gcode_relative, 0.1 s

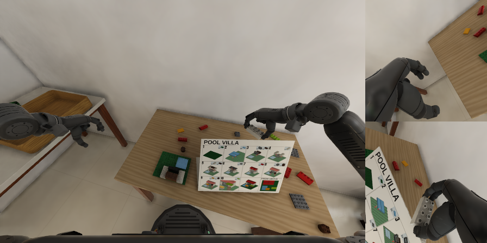R 396 -309 317, 0 -1 -100, 82 57 0, 58, tips 15 8 124, 24 82 125, 6 82 125, -10 43 56, -22 42 51. L 370 373 313, 0 -1 -100, -97 26 0, 68, tips 15 -5 124, 24 -89 126, 6 -88 126, -10 -40 66, -22 -39 59. Base. Head 0 47. Camera 70 0 725, 68 0 -73, 0 -100 0

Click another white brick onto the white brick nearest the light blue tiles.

T1 G91 G1 X-6.3 Y22.3 Z-0.3 A0.0 B0.2 C-3.5 S43.6
T2 G91 G1 X0.0 Y0.0 Z0.0 A0.0 B0.0 C0.0 S68.5
